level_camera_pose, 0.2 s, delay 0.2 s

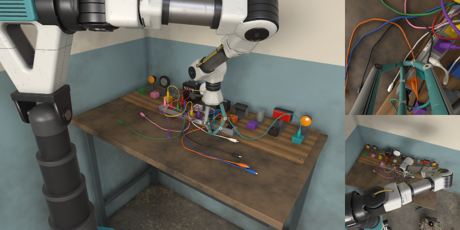R 161 593 994, 2 100 3, 62 -4 79, 2, tips 0 -2 201, 5 5 201, -11 6 200. Base. Camera 608, -1 46 89, 100 1 0
R540648499502600503562496579002t500500500i500500500m500500500 B500500500

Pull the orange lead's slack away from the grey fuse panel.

R537649495502600502564497576001t500512494i486490493m512493495
